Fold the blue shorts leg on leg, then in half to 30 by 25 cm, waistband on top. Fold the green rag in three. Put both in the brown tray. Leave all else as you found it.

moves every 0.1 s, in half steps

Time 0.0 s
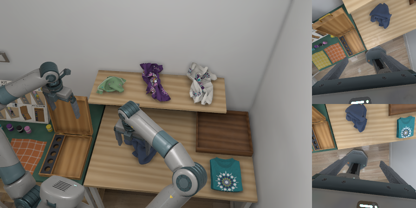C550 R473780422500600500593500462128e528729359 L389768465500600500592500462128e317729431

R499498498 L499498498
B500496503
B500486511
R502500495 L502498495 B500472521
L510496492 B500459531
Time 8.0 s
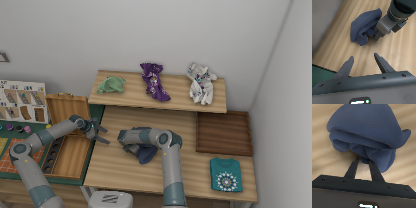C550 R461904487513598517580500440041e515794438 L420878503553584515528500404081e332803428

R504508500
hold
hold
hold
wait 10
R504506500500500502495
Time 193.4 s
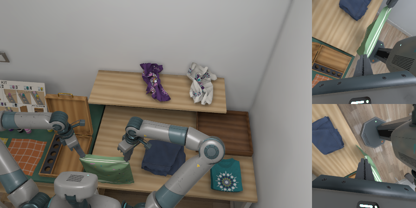C550 R461814425478597494435481426002e555747399 L405813431520597490548481414002e307746429

R495516454478498502500 L495516452476502502500
R496526462482500502500 L496528462482500502500
R497536472486500501500 L497538472486500501500
R498542482490500501500 L498540482490500501500
R499544490 L499544490
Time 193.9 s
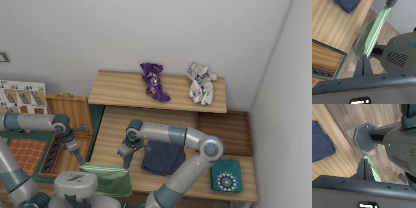C550 R460819418477595481436471429002e556751403 L405819424519595477547471417002e308750433

R500544496 L500544498
R500540498e499512512 L500540500e503512514
R500534500 L500534500
R500526500 L500526498
R500518500 L500518500
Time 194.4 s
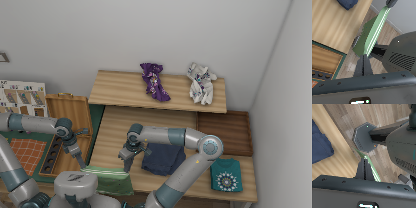C550 R460828418477595480436470429002e556753405 L405827424519595476547470417002e308752436

R500510500 L500510500
hold
hold
hold
hold
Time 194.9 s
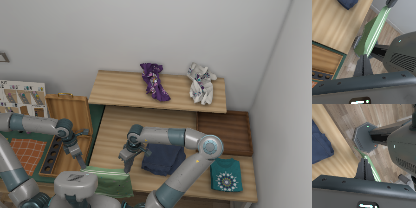C550 R460829418477595480436470429002e556754406 L405829424519595476547470417002e308753436

hold
hold
R500500500 L500500500
R501504508502502500500 L501504508504498500500
R502510518504504500500 L500510518506496501500
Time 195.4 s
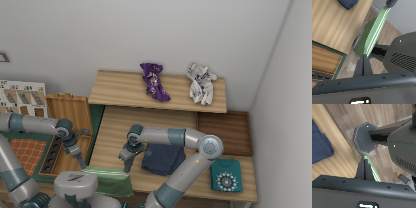C550 R460830419477595481436470429002e556754406 L405829425519595476548470417002e308753436

R503516534508506497500 L501518534508494501500
R505522546512508497500 L505522546510492501500
R505526554514508497500 L505526554512492499500
R506526558514508497500e493504511 L506526558514492499500e507504507
R506524558512508497500e493504513 L506524558514492499500
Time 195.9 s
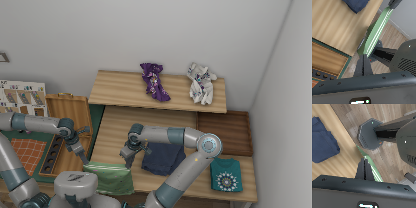C550 R461834428478597489432476431002e556755408 L406834434520597484552476418002e309754438

R506522558512510499500e493506513 L506522558512490501500
R506522558512510499500e493508515 L506522558512490501500
R506522560512510499500e494508517 L506522558512490499500
R506522560512508499500e492508517 L506522560512492499500
R506520560510508497500 L506520560512492499500
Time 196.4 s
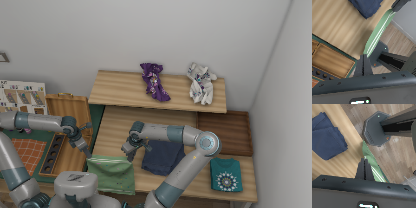C550 R463839441478598498427482434002e554756411 L407839447521598493557482420002e311755440

R506520558510508497500 L506520558510492499500
R508522558510508499500 L506520558510492499500
R508522558510506499500 L506522558508494499500
R506522558508506499500 L506522558508494499500
R506522558508506499500 L506522558508494499500
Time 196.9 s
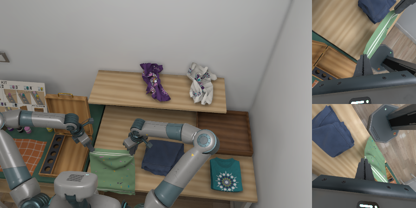C550 R464844454479598505424487437002e553759415 L408844460521598500561487422002e313758443

R506522558508506499500e488512521 L506522558508494499500e516512516
R506520558508506499500e488510519 L506522558508494499500e516510516
R506520556508504499500e488512521 L506520558508494499500
R508520556508506499500e490514521 L506520556508496499500
R508522558508504499500e490516523 L506520558508496499500
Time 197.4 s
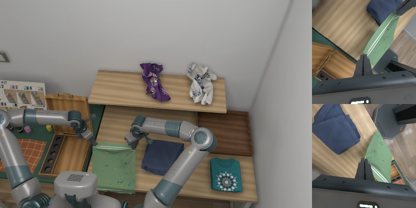C550 R466849467480597510421490439002e550761419 L410849473522597506564490424002e316761447

R506522558508504499500 L506522558508496499500
R506520558508504499500 L506520558508496499500
R506520558508504499500 L506520558508496499500
R506520558508504501500 L506518556508496499500
R505518552506504501500 L505516552508496497500
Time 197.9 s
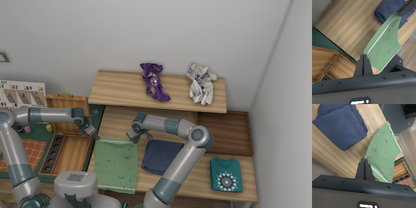C550 R467854479481597516419494441002e548765424 L411854485522597511566494425002e319764451

R504514544506504499500 L504516544
R503510534 L503510534504498500500
R502506522504502500500 L502506524504498500500e513506509
R501502512 L501502512e511500505
L500500504
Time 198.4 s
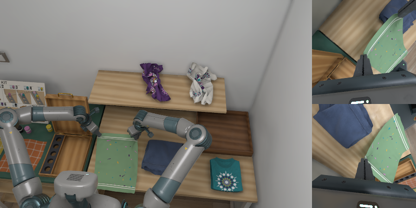C550 R468857487481596519418495442002e547768426 L412856493523596515567495426002e321767453

R500498500502500500500
hold
hold
hold
hold
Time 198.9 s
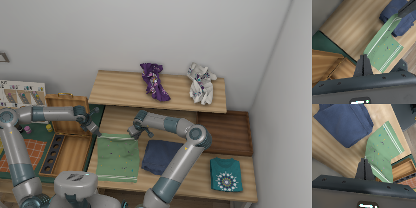C550 R468857487481596519418496442002e547768426 L412856493523596515568496426002e321766453

hold
hold
hold
hold
hold
